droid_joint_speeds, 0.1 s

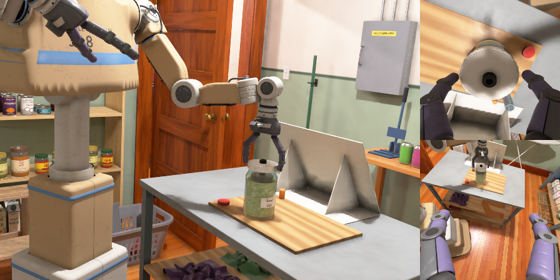R joints 55 73 -23 126 -69 27 166, 353 -233 498, 27 75 -60, 96 -26 10, 126, tips 0 -74 146, 0 74 147. L joints 33 4 11 73 -8 -106 -9, 464 348 183, -1 0 -100, -100 9 1, 104, tips 0 61 146, 0 -60 147. Torso joints 741. Base. Camera 982 -933 530, -48 86 -20, 87 50 7

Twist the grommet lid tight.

[0.00, 0.01, 0.00, 0.01, 0.01, 0.00, 0.00, 0.00, 0.000, 0.000, 0.000, 0.000, 0.000, 0.000, 0.00, 0.00, 0.00, 0.01, -0.01, 0.00, 0.00, 0.40, 0.000, 0.000, 0.000, 0.000, 0.017, 0.000, 0.000, 0.000, 0.000, 0.00]
